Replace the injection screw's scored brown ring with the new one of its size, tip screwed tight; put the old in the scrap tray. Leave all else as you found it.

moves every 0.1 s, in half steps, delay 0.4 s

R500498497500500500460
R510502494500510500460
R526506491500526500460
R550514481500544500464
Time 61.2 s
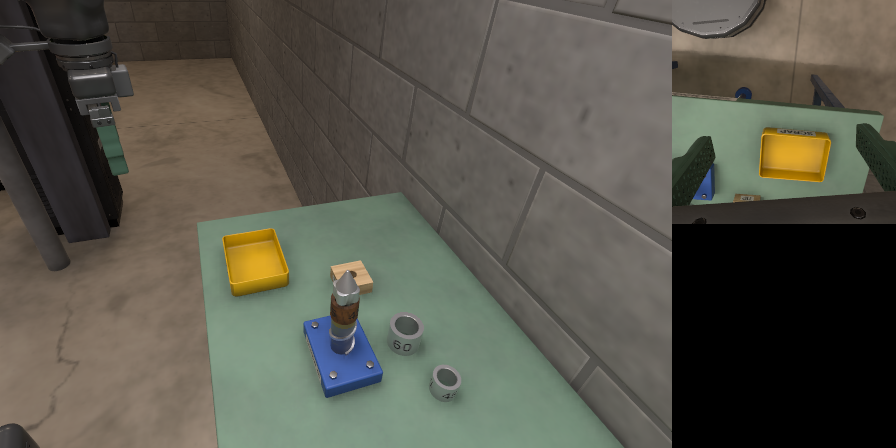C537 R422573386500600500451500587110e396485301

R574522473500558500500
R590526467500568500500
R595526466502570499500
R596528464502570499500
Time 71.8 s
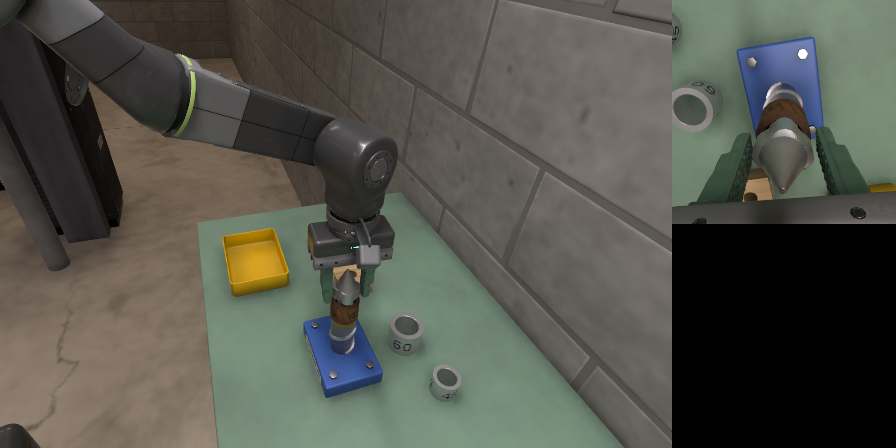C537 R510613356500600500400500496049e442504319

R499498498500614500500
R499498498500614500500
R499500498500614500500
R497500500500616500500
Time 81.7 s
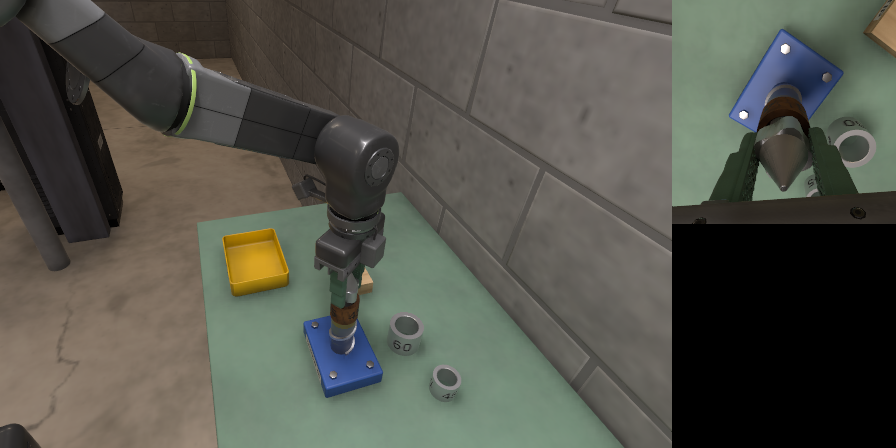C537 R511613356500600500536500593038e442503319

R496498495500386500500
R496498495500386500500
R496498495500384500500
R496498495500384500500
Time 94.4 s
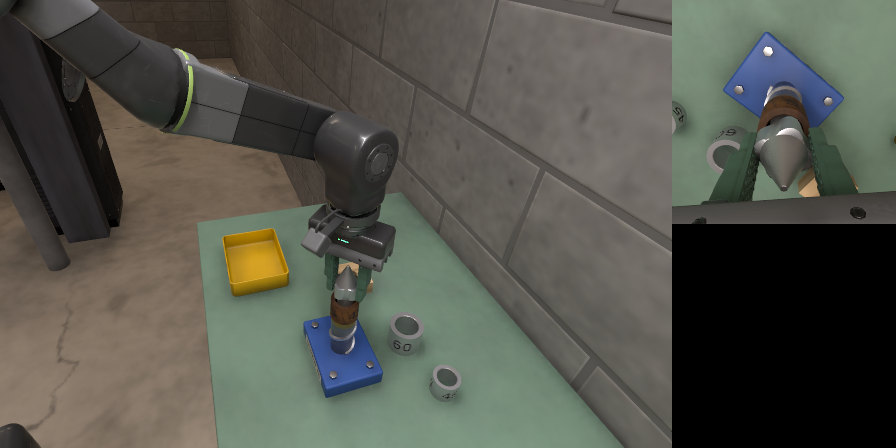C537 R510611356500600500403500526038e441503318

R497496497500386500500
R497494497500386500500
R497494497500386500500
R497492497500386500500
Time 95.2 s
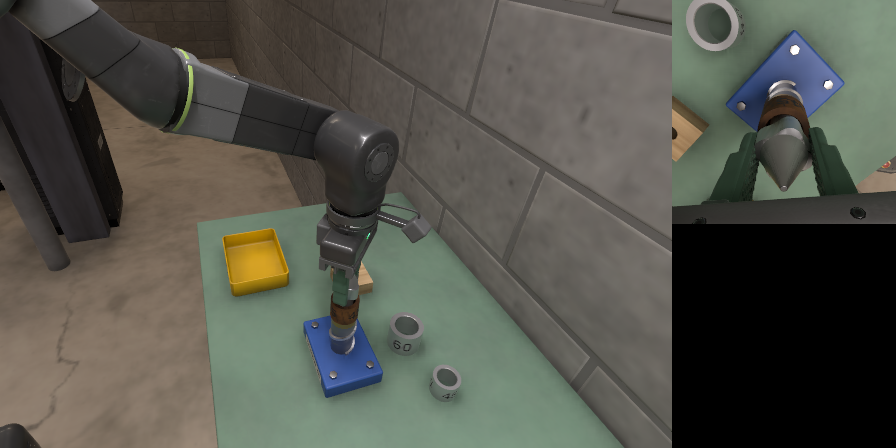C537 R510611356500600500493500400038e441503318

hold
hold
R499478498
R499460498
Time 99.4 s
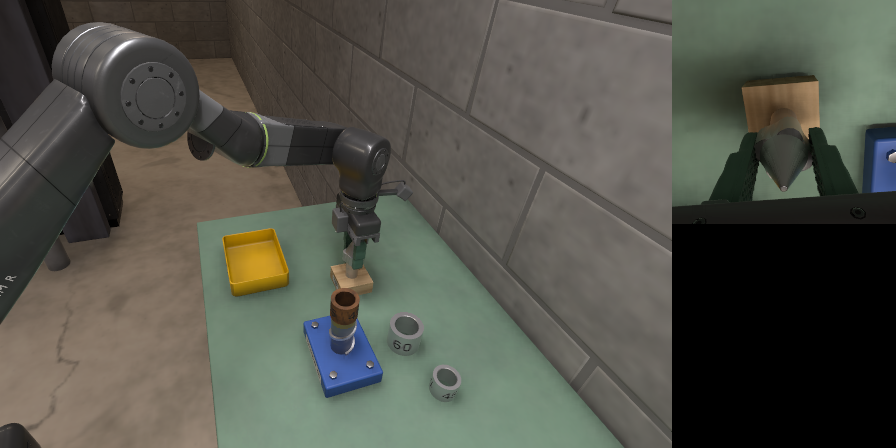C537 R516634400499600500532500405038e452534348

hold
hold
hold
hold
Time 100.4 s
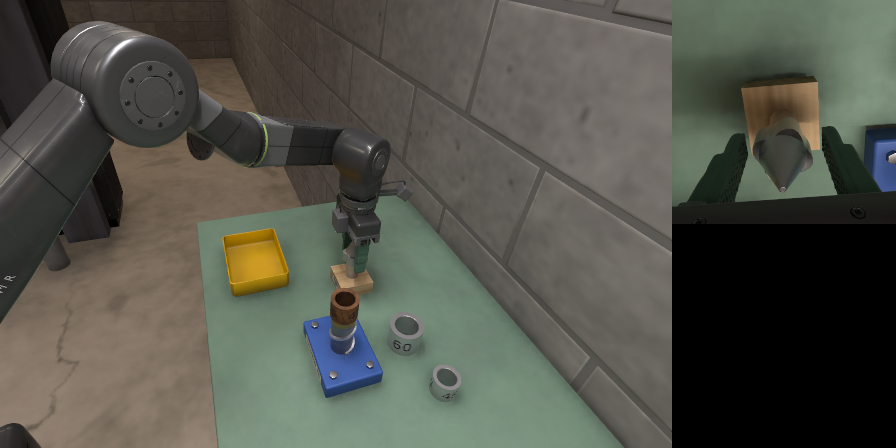C537 R516632400500600500532500405058e451531347

R487440405
R485456394
R485472388
R485486388
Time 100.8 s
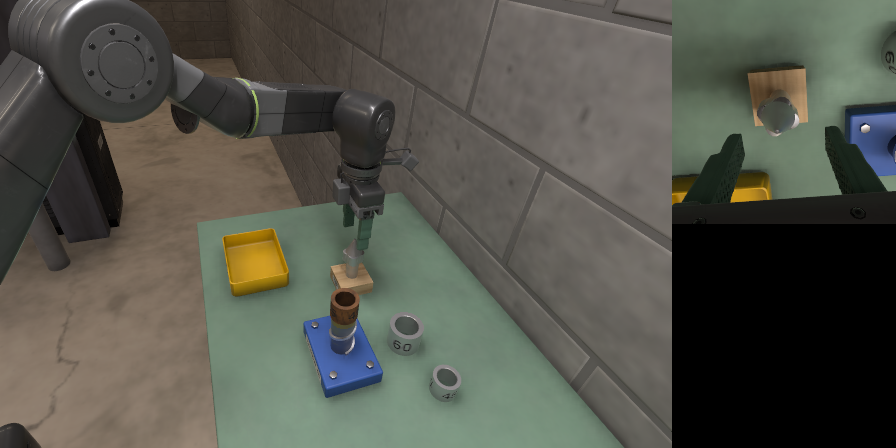C537 R516614395500600500532500405063e447520339

R486506393
R487524405
R490550437
R494566468
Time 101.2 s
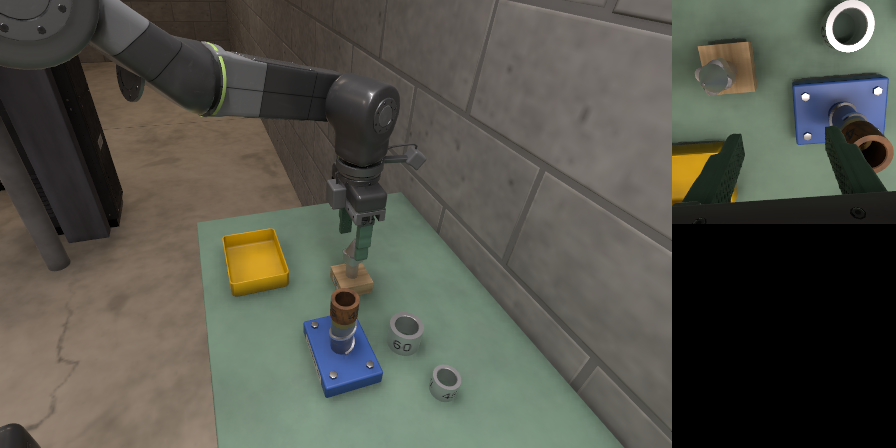C537 R513606373500600501532501405063e442506324

R496564490
R497544497
R497522500
R499506498
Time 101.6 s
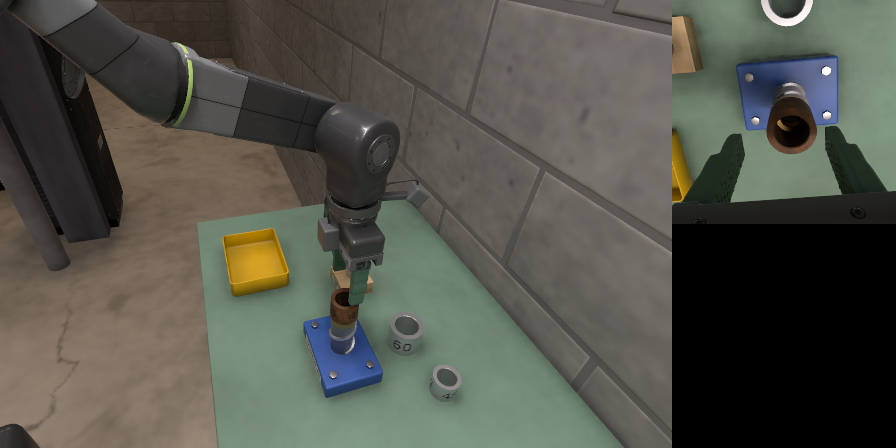C537 R510615356500600501532501405063e443504319

hold
hold
hold
hold
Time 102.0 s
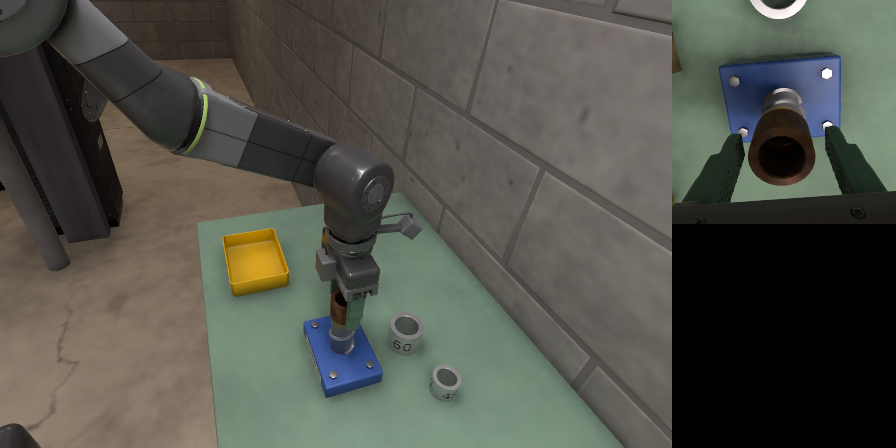C537 R510622356500600500532500405063e445506321

hold
R498498501
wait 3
R499500498500500500460
R499500498500500500460
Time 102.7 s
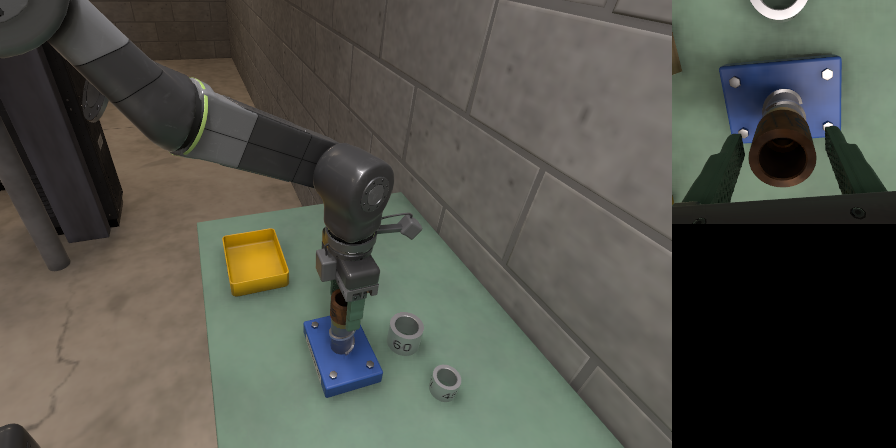C537 R510622356500600500532500405063e445506321

R499498498500500500460
hold
R499498498500500500460
R499498498500500500490
R499498498500500500490
R499498498500500500490
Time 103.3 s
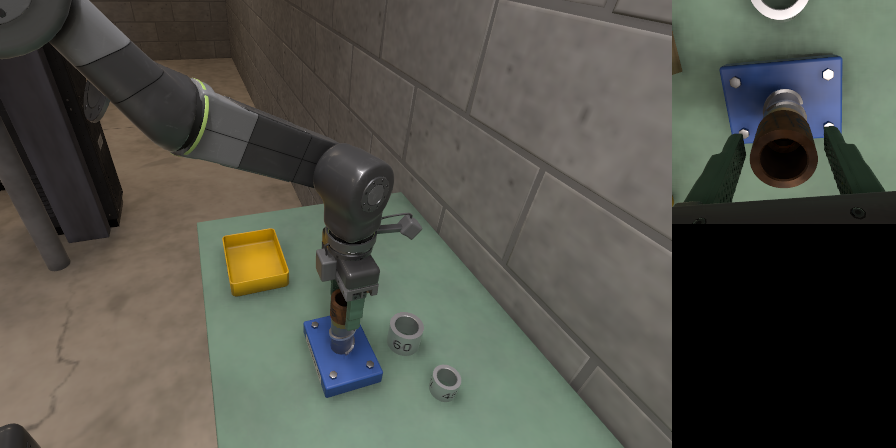C537 R510622356500600500532500405045e445507321

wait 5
R493482504
R485468513
R466468537
R446480560
R434500576
R431516579
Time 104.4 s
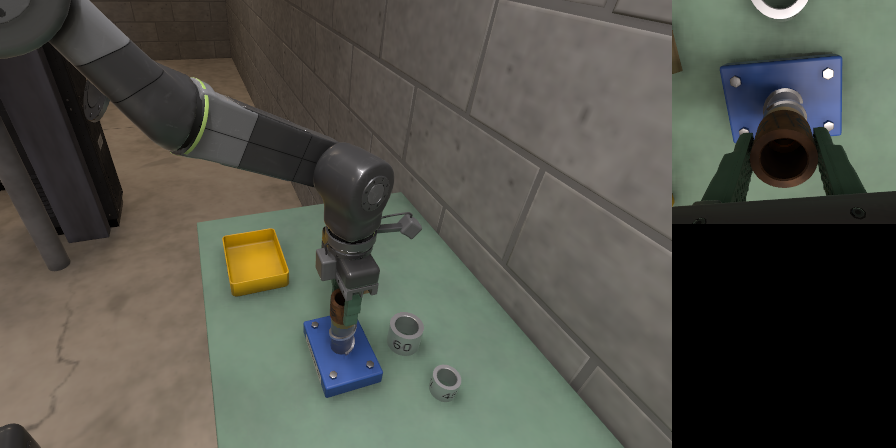C537 R510620357500600500532500405045e443505321

R431528579
R431532579
R431532579
R431532576
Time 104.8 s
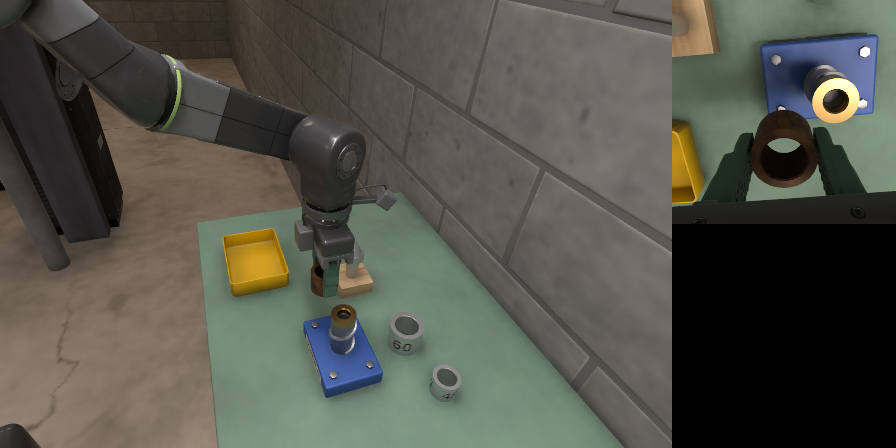C537 R498618370500600500532500405045e436505327

R431532576
R432532577
R434530576
R437530571
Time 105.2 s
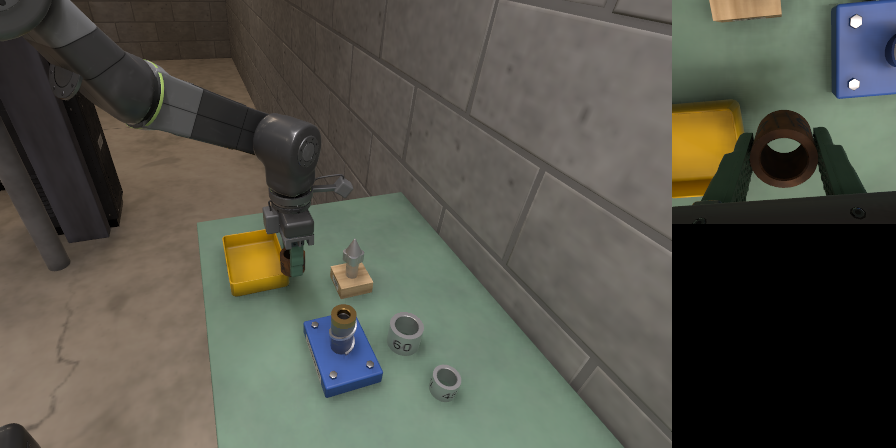C537 R484625387500600500532500405045e431509338

R449522555
R466514537
R483506517
hold
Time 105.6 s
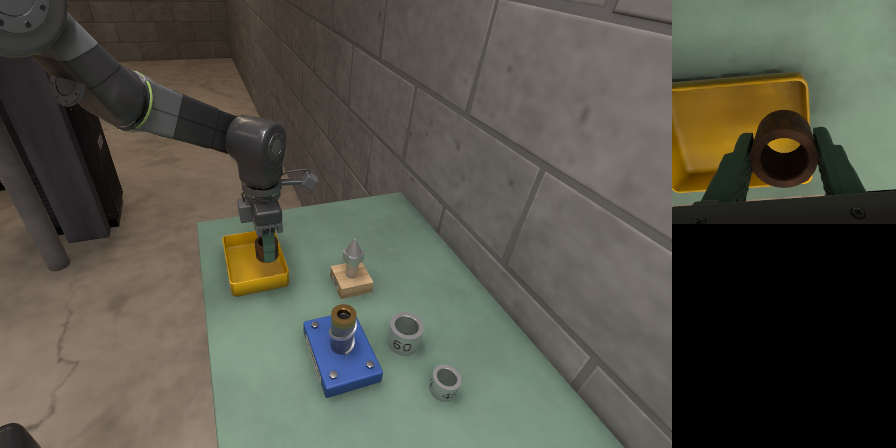C537 R470632404500600499532500405045e425516348

hold
hold
hold
hold
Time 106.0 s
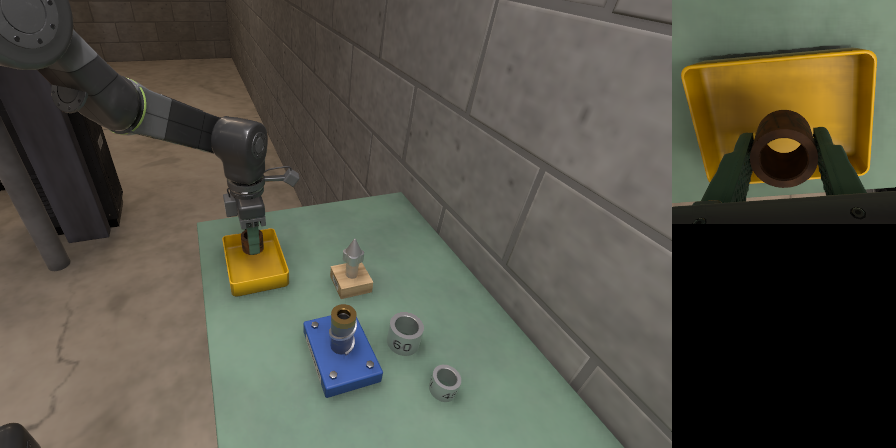C537 R463636411500600500532500405045e423518352

R499496496
hold
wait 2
R499510498
R497528500
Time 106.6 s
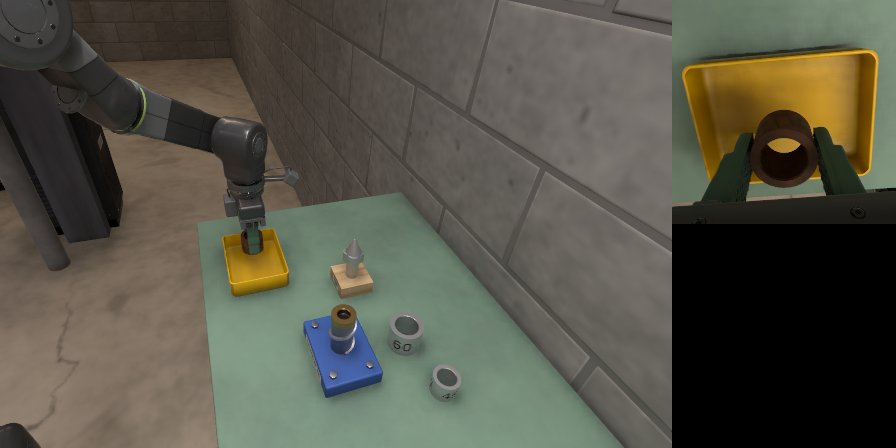C537 R463636411500600500532500405045e423518352

R497544500
R497550500
R499542498
R499528498
R499512496
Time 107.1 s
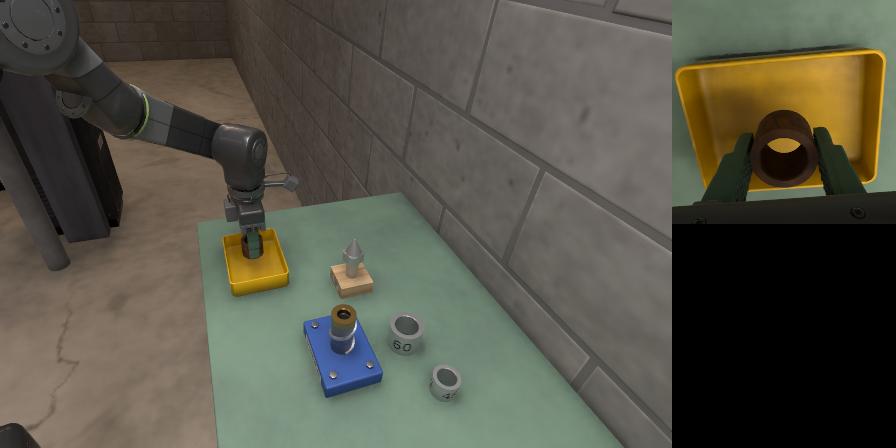C537 R463641411500600500532500405045e424521354

hold
hold
R499498498500500500513
hold
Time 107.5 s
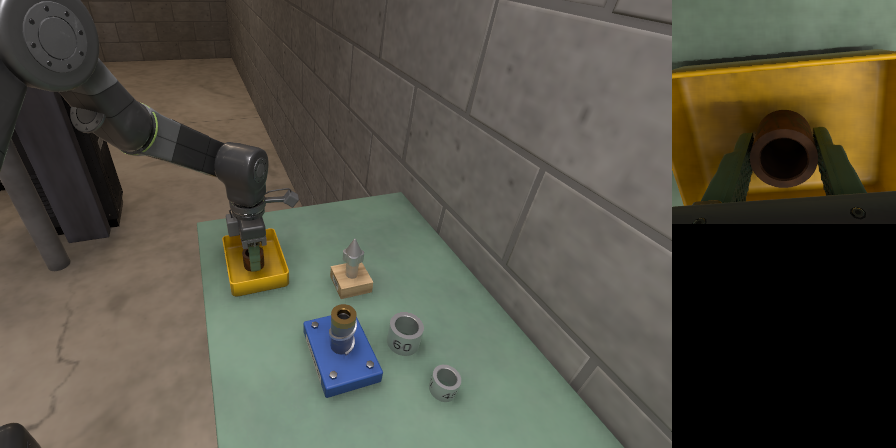C537 R463649411500600500532500405045e425525357

hold
hold
hold
hold
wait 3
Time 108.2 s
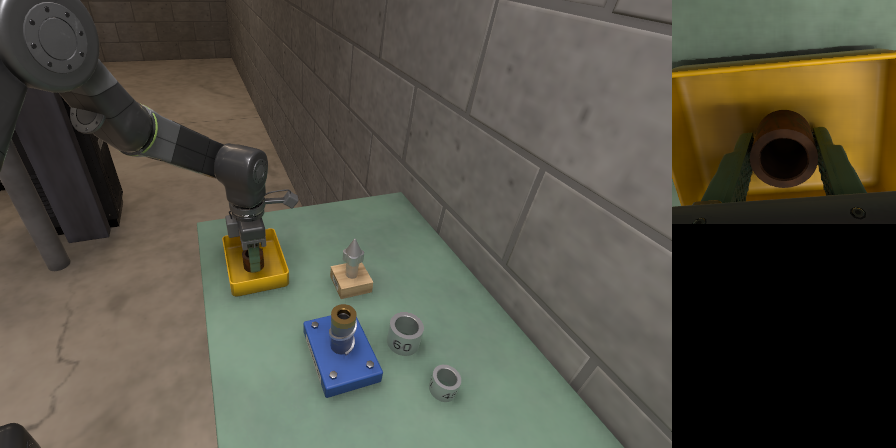C537 R463649411500600500532500405056e425525357

hold
R500480497
R500456497
R500428497
R502410496500500500506
R517408486
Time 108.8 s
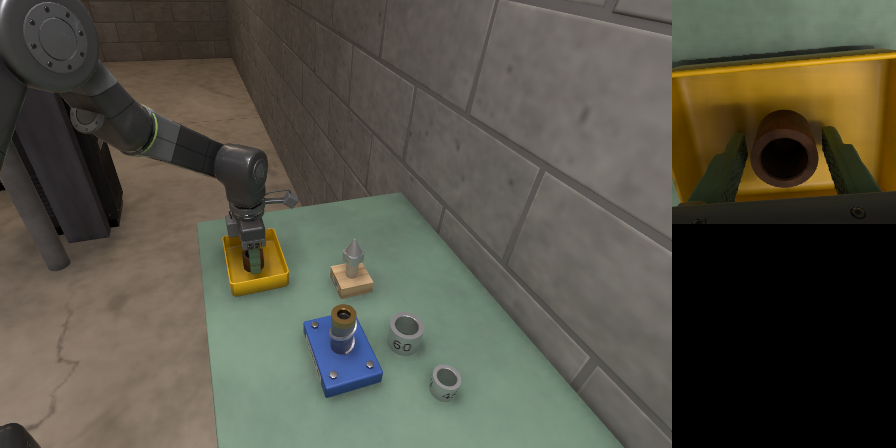C537 R463647411500600500532500405058e424524357

R533422471
R557444453
R574462439500502500500
R583480431
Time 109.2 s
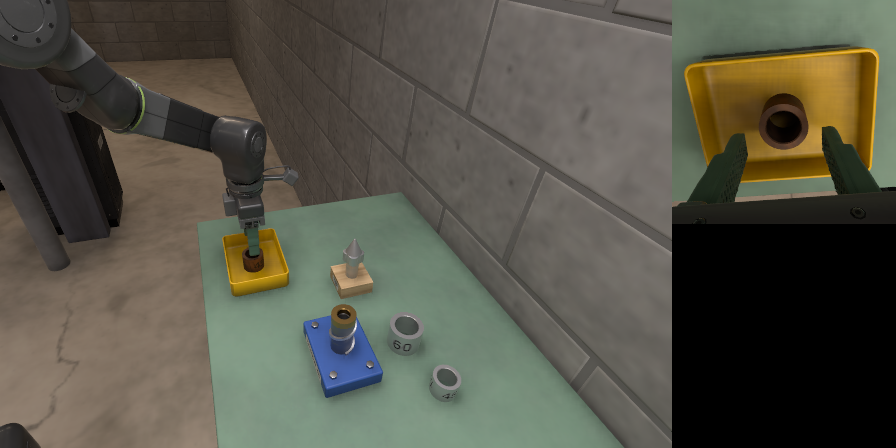C537 R464630410500600500532500405058e422516349

R583488431500502500500
R584494432
R586496431499502498500
R587498430499502498500
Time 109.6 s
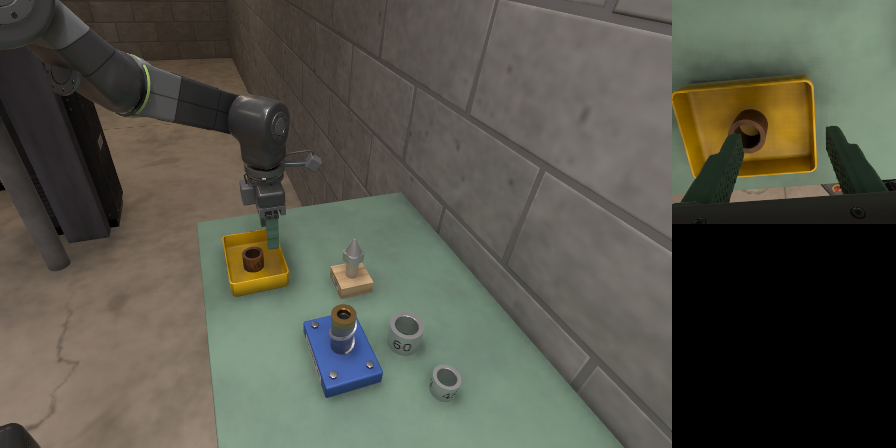C537 R479622399500600500532500405064e429511341

R586498431
R584498429500502500500
R584498429
R586498431
